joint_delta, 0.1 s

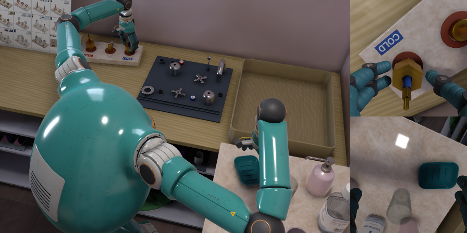R joints 10 94 42 127 -67 111 166, 303 -382 254, 0 1 -100, 50 87 0, 126, tips 0 -75 146, 12 74 147, -12 74 147. L joints 61 84 -39 69 -91 87 91, 503 561 73, 0 0 -100, -3 100 0, 47, tips 0 32 145, 12 -31 147, -12 -32 146. Torso joints 424. Base. Camera -335 -725 1187, 46 51 -73, 75 -66 1

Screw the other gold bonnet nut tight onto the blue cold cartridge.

Rt500500500i500500500m500500500 L499499503497502501782501t500499500i500500499m500500500 B500500500
